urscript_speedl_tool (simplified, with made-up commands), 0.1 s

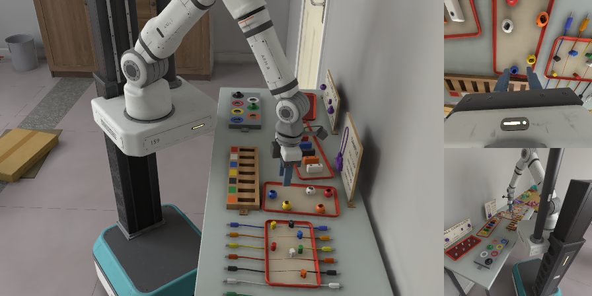R 177 757 983, -1 100 1, 11 1 -99, 37. Base. Camera 846, 0 56 83, 100 0 0

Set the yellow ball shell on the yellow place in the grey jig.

speedl(in_tool([0.007, 0.091, 0.091, 0.00, 0.00, 0.00]), a=5)
rq_move(170)
set_base([0.000, 0.000, 0.00])
